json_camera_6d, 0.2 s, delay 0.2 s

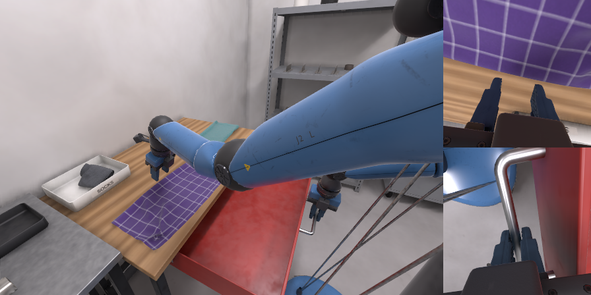R 350 254 746, -5 84 54, -88 -30 38, 14. L -229 95 747, -24 69 69, -52 51 -69, 42. Base. Camera 1361, -4 -86 -50
{"right": {"position": [0.350, 0.254, 0.746], "rotation": [-0.478, 0.457, -0.750, -0.877, -0.297, 0.378], "gripper": 0.014}, "left": {"position": [-0.229, 0.095, 0.747], "rotation": [0.822, 0.519, -0.233, -0.517, 0.511, -0.687], "gripper": 0.042}, "base": [0.000, 0.000, 0.000]}

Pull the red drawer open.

{"right": {"position": [0.354, 0.255, 0.744], "rotation": [-0.479, 0.456, -0.750, -0.877, -0.291, 0.383], "gripper": 0.013}, "left": {"position": [-0.229, 0.095, 0.747], "rotation": [0.822, 0.519, -0.233, -0.517, 0.510, -0.687], "gripper": 0.042}, "base": [0.000, 0.000, 0.000]}
